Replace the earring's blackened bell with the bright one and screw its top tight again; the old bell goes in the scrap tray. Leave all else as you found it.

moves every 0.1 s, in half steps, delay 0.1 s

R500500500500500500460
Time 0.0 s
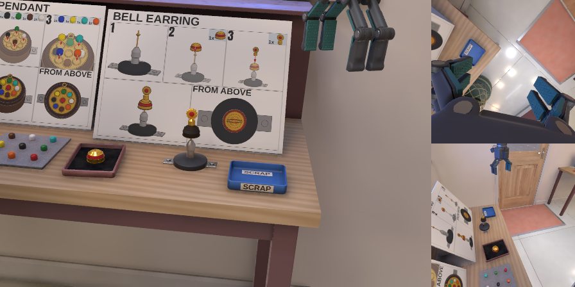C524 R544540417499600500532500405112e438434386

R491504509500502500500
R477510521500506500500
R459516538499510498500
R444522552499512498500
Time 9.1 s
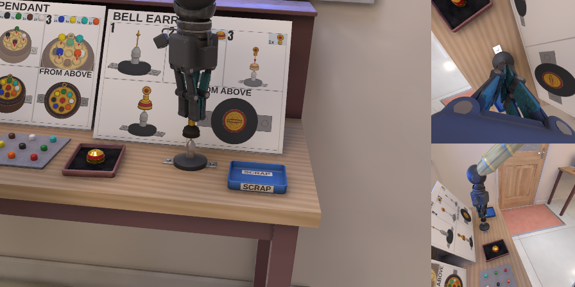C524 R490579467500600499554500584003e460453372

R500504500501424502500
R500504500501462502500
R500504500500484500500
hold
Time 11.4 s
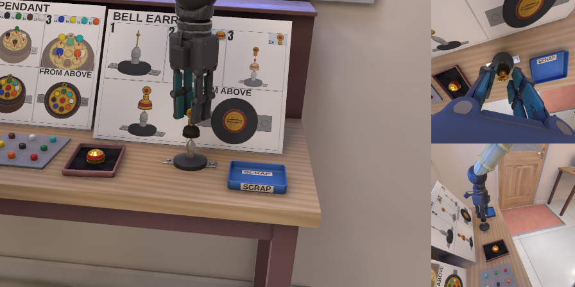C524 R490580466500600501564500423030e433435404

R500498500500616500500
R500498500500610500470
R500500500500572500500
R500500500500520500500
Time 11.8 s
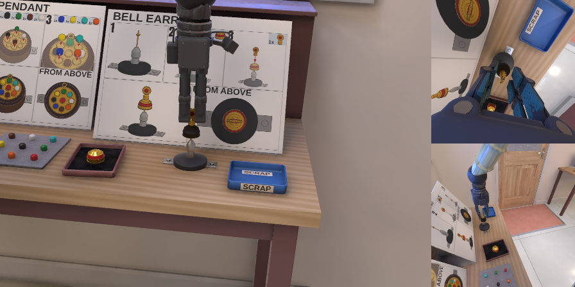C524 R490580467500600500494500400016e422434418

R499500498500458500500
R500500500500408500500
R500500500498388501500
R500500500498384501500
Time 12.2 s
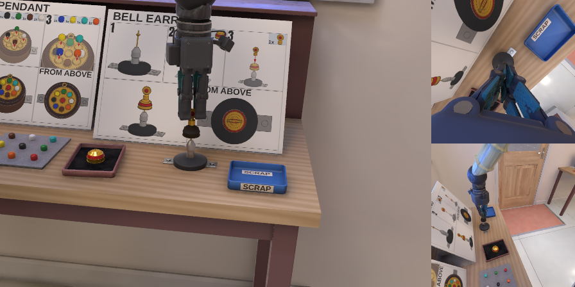C524 R490580467500600500547500412003e429435409

R500500500500384500500
R499502498501384502500
R499502498501384502500
R499502498501386502500
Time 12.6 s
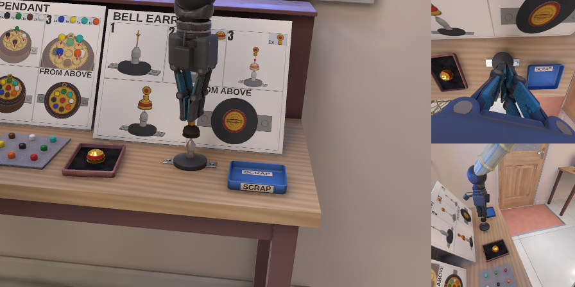C524 R490579467500600500598500480003e442439393

R500502500499384503500e564542424
R500502500498384501500
R499502498501386502500
R499502498501386502500
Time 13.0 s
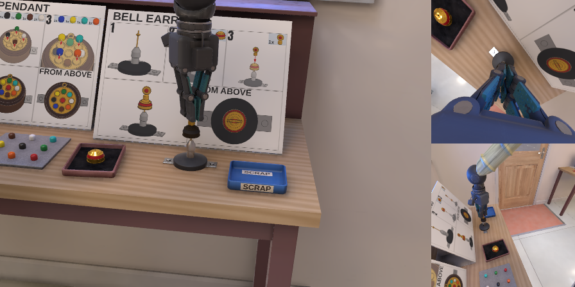C524 R490579467500600500578500563003e454448378

R499502498501384502500e554554440
R500502500501390502500
R500502500501426502500
R500502500501464502524
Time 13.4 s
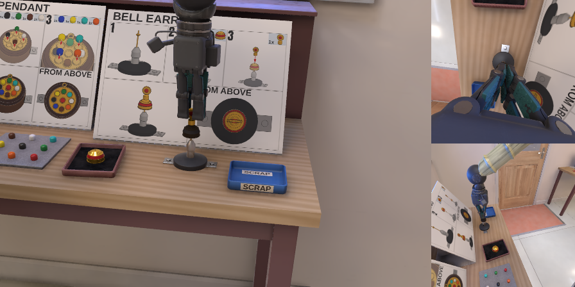C524 R490579467500600500514500599003e463457368

R500502500500486500500
R498502501500502500500
R497500499500544500500e487486514
R498500501500588500500
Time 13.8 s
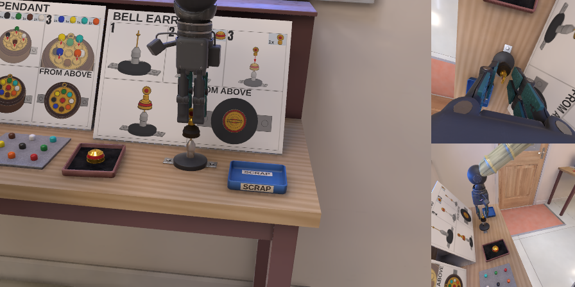C524 R490580466500600500522500598030e463456369

R498498501500610500500
R498498501500618500500
R500498500500618500500
R500498500500618500500e449456558
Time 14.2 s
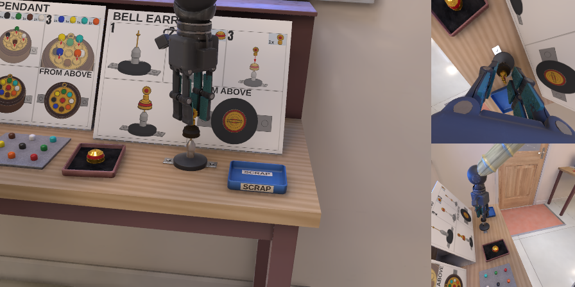C524 R490580466500600500588500547030e452446381

R500498500500616500500
R500498500500616500500
R501498502499618498500
R501498502499618498500
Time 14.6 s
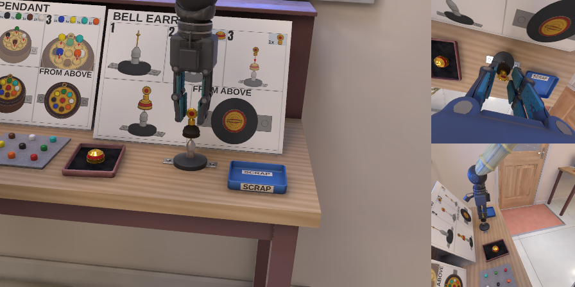C524 R490580466500600500592500460030e440438396

R498500501502616499500
R499500498502616499500
R500498500500616500500
R499498503500612500470e447496571
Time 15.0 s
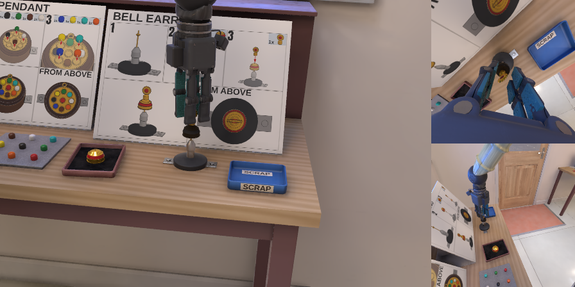C524 R490580466500600500527500404030e427434412

R500500500500576500500
R501500497
R499500498500464500500
R500500500500410500500
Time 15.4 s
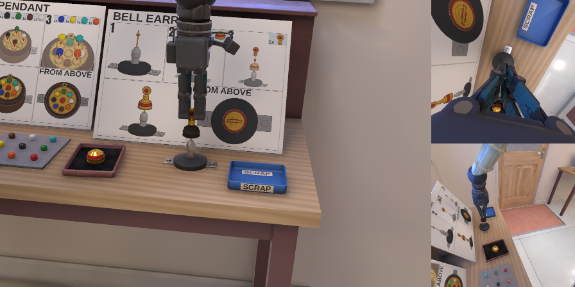C524 R490580466500600500505500400003e424434416

R500500500498388501500
R500500500500382500500
R500500500500382500500
R499500498501384502500
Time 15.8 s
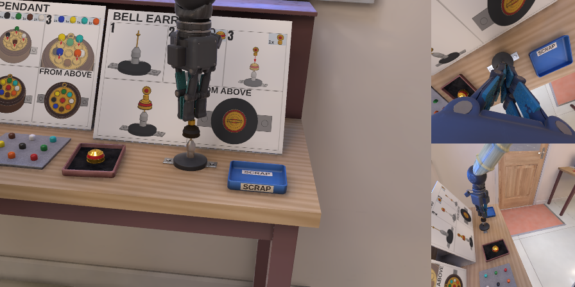C524 R490579467501600500579499439003e436436400

R499502498499386503500
R499502498499386503500
R499502498500384500500
R499502498500384500500e561546427
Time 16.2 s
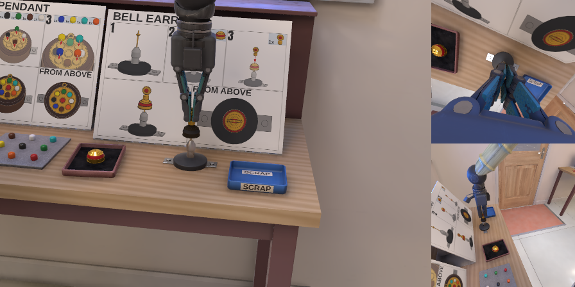C524 R490579467500600500598500522003e448442385

R499502498501384502500
R499502498499384503500
R500502500499386503500
R500502500501390502500
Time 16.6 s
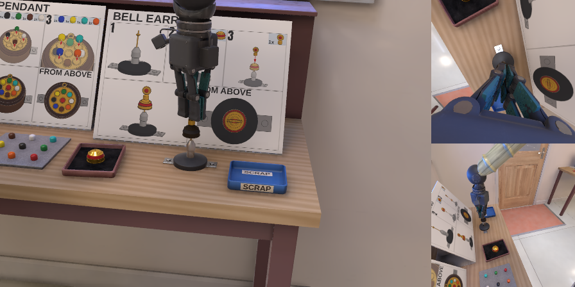C524 R490579467500600499546501589003e460453372

R500502500501422502500
R499502498501460502500
R500502500500484500500
hold
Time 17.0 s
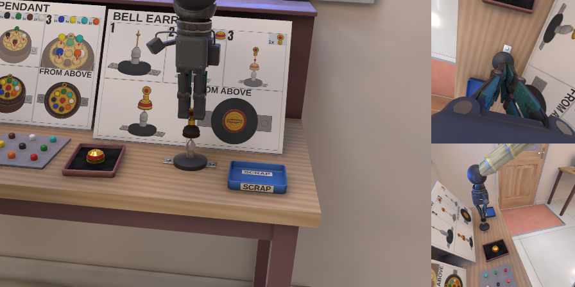C524 R490579467500600500508500600003e464458367

hold
R500502500500500500524
R500502500500506500500e502504499
R499502498500546500500e489486513
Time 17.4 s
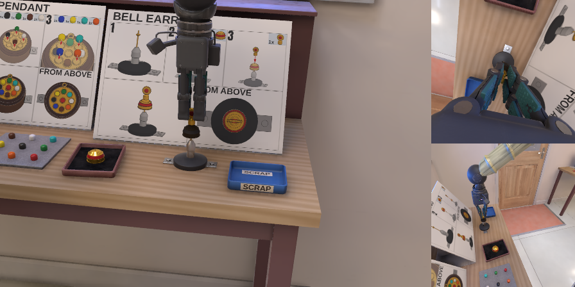C524 R490579466500600500509500600029e464458367

R498500501500590500500
R496498502500610500500
R498498501500616500500
R502498499500618500500
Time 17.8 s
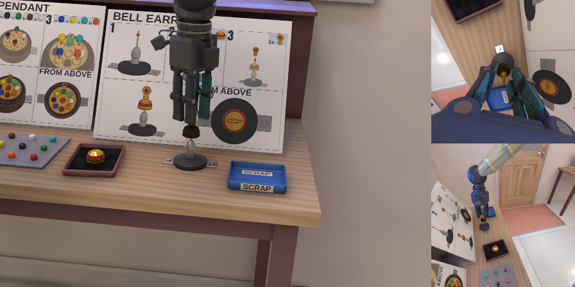C524 R490580466500600500576500566030e456449377

R502498499500618500500e448456559
R498498501500618500500
R498498501500616500500
R501498502499616498500
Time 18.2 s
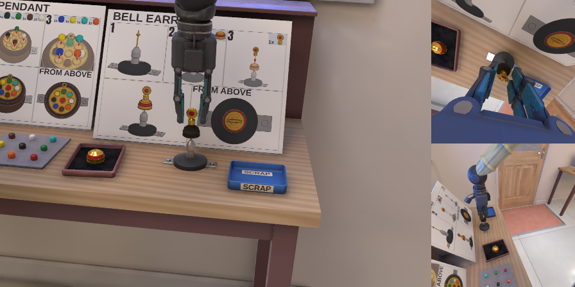C524 R490580466499600501598501482030e444440391

R501498502499616498500
R500498500500618500500e444478570
R499498498500618500500
R500500500500618500500
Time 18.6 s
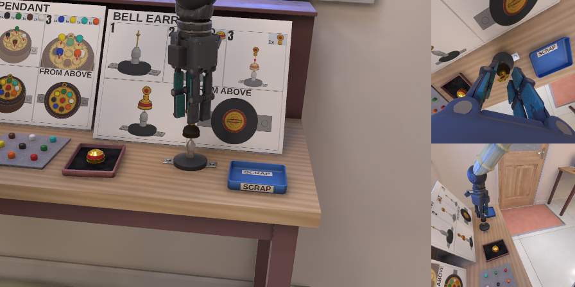C524 R490579466500600500547500412030e431435407

R499500503502612499470
R501498502502574499500
R499498498500526500500
R501502497498466501500
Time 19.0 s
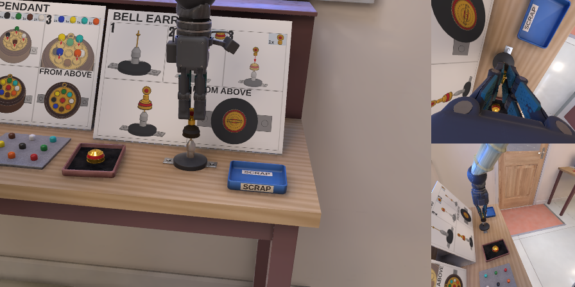C524 R490579466500600501493501400004e423434417

R500500500498412501500
R499502498500386500500
R499502498500382500500
R499502498498382501500
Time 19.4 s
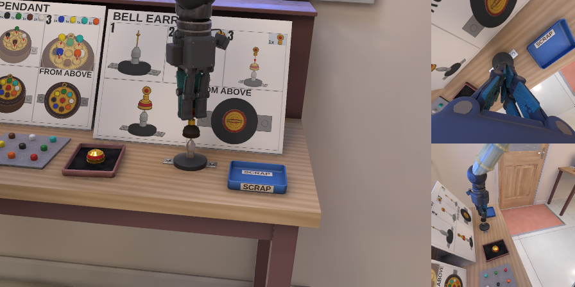C524 R490579467501600500563500422003e433435404

R499502498499382503500e569526416
R499502498499384503500
R499502498501382502500
R499502498500382500500
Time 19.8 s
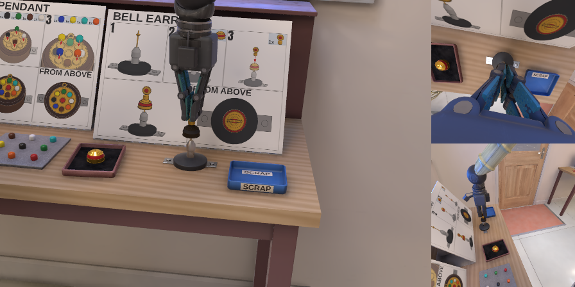C524 R490579467500600500600500499003e446441388

R499502498500382500500
R499502498499382503500e562554429
R499502498499382503500
R499502498501382502500
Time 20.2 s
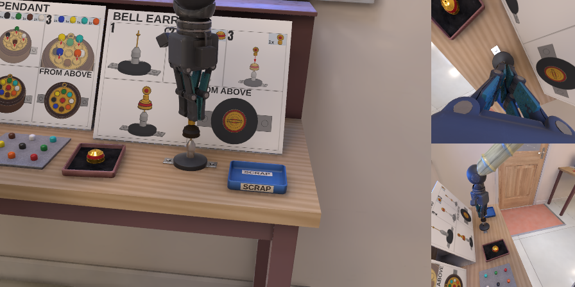C524 R490579467500600499565501576003e458451375

R499502498501386502500
R500502500501420502500
R500504500501460502524
R500504500500482500500e511516487
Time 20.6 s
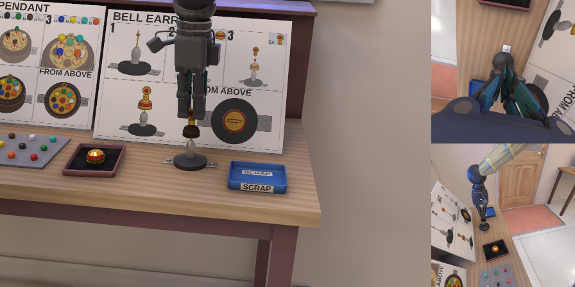C524 R490579466500600500511500599006e464458368

R500502500500496500500
R500500500501538502500
R500498500500586500500
R498498501500610500500
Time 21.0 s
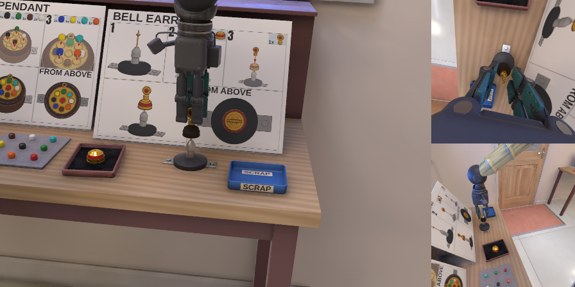C524 R490580466499600500539500592030e461455370

R499498503500616500500e455452548
R502498499500616500500
R502498499500616500500
R498498501499618498500
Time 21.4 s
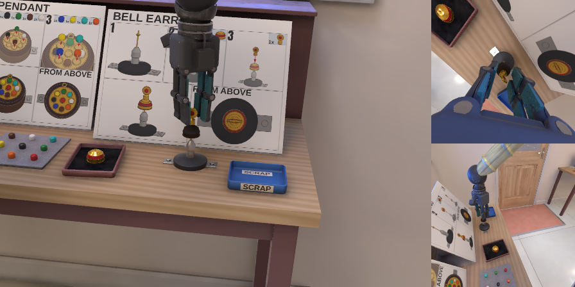C524 R490580466499600500596501529030e451445382

R498498501499618498500e443460568
R500498500502618499500
R502498499502616499500
R500498500500616500500
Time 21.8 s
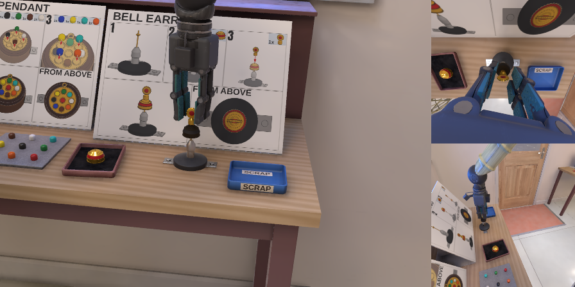C524 R490580466500600501582500443030e438437397

R499498503500618500500
R500500500500618500500
R500500500500614500470
R500498500500578500500
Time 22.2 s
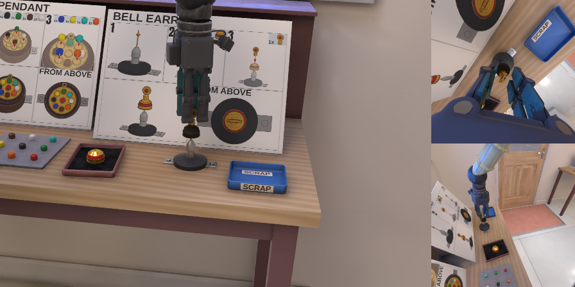C524 R490580466500600500507500400029e425434414

R500498500500532500500
R501500497500472500500
R500502500500420500500
R500502500498394501500
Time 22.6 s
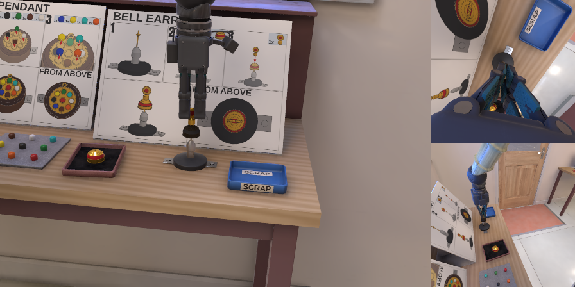C524 R490579467500600500521500402003e426434412

R499502498498388501500e563512422
R499502498500388500500
R499502498501388502500
R499502498499388503500
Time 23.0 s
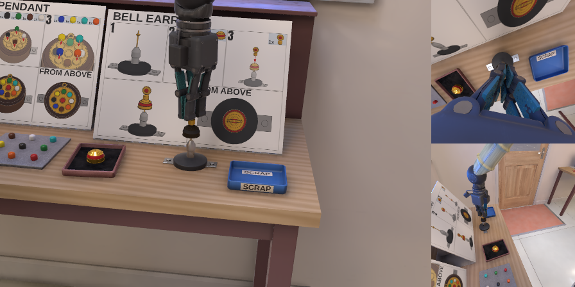C524 R490579467501600500587500450003e439437396

R499502498499388503500
R499502498501388502500
R499502498500388500500
R499504498500388500500
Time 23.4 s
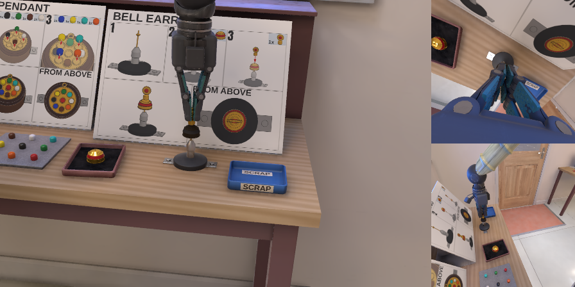C524 R490579467500600500595500531003e451444382

R499504498501388502500e557552436
R499504498499388503500
R499504498501392502500
R500504500500420500500e536544461
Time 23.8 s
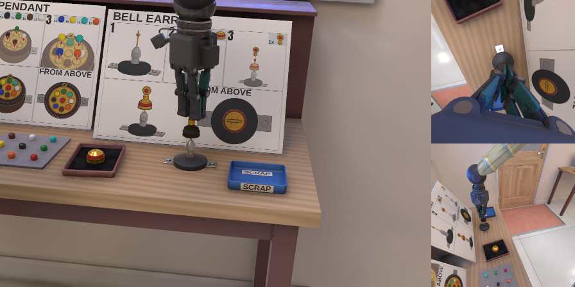C524 R490579467500600500542500591003e461454371

R502504499500456500500
R502504499501482502500
hold
R500504500500498500500
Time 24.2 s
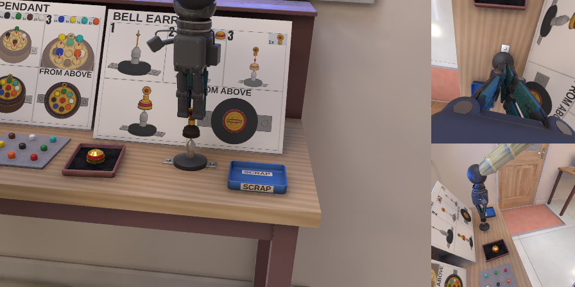C524 R490579467500600500523500597003e464458367

hold
R500504500500496500500
R500502500500468500500
R500500500498434501500
R500498500500432500500
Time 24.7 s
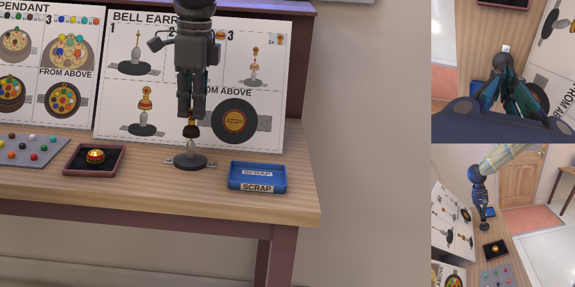C524 R490579466500600500506500600003e466461365

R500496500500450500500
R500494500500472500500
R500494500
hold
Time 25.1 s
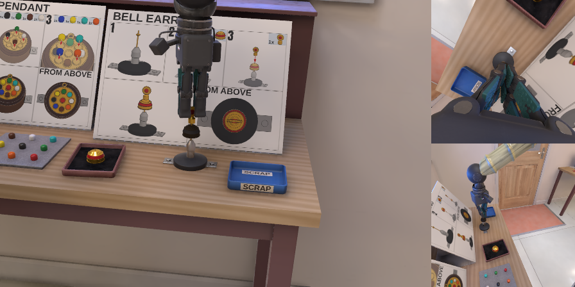C524 R490578466500600500474500596003e467463363

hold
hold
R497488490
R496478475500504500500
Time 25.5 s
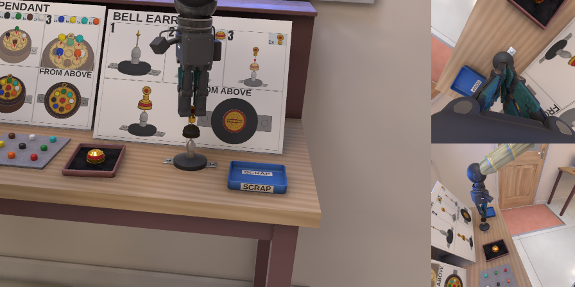C524 R490578466500600500474500597003e467462362

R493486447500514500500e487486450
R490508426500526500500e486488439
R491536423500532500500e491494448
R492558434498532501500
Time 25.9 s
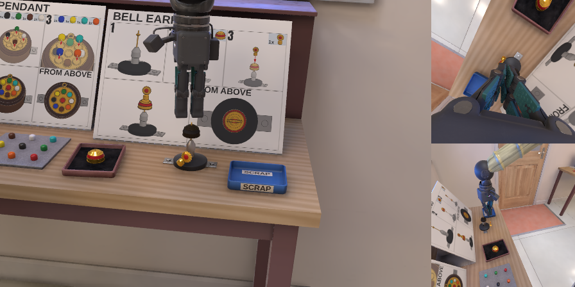C524 R488577454500600501487499599000e464460350

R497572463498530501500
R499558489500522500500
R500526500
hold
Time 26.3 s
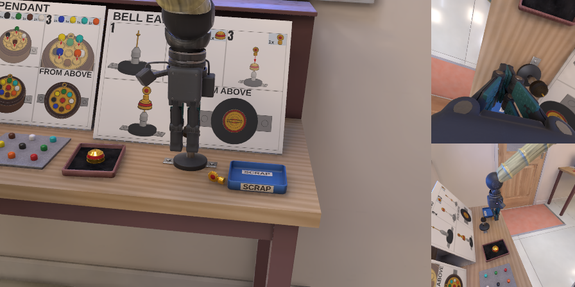C524 R488590447499600500506500600000e466461352

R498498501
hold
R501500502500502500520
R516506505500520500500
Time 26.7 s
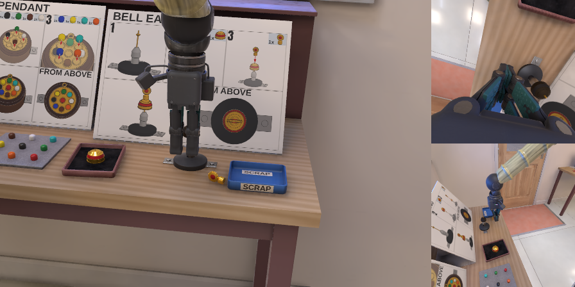C524 R488590447500600500506500600000e466461352

R532516510500544500500
R542526516499554498500
R542532516499552498500
R528534510500532500500e513518529
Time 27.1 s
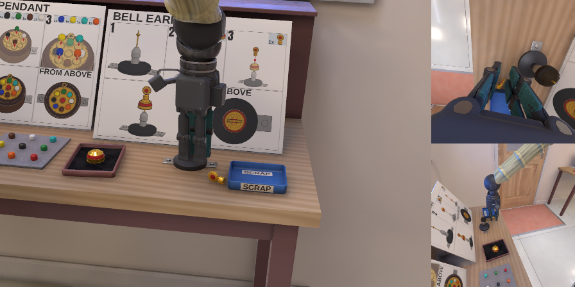C524 R495594450500600500537500593020e467462361

R511536503500512500500e515522515
R503534501
R498526501502500499480
R498514501
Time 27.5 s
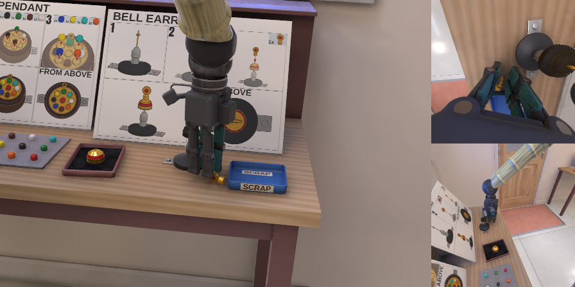C524 R498602450499600500546500589020e469466363

hold
hold
hold
hold
R500476500
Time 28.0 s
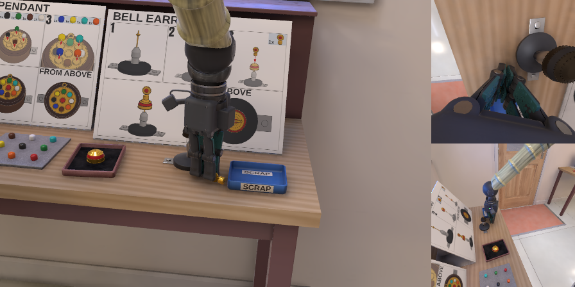C524 R497603450500600500546500589003e469466363

R500456500501502502500
R498456501508510516500
R496468502516520530500
R497478499523524535500
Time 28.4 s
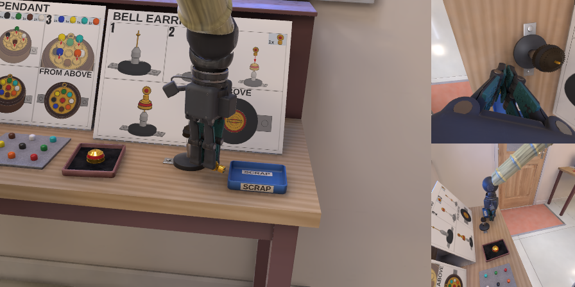C524 R497595451493600505551500586003e470468354

R495476498526526536500
R490474494528526535500
R489476492529526534500
R490482489533526532500
